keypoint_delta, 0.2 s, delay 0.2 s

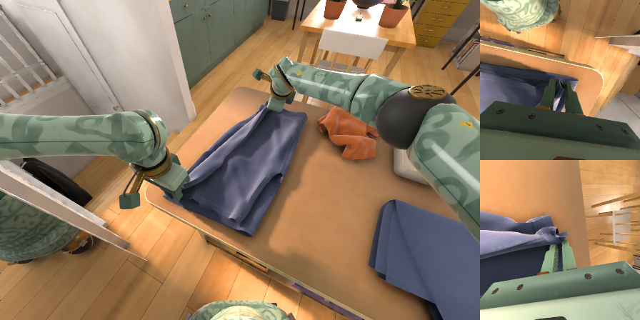R 132 429 580, 7 83 55, 35 -54 77, 10. L -167 431 223, 1 100 1, -89 0 45, 18. Base. Head 0 53. Camera 462, 0 80 61, 100 0 0

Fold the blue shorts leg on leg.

R495502502494508490505491514 L494500504486499506512499493 B500500500 E500500
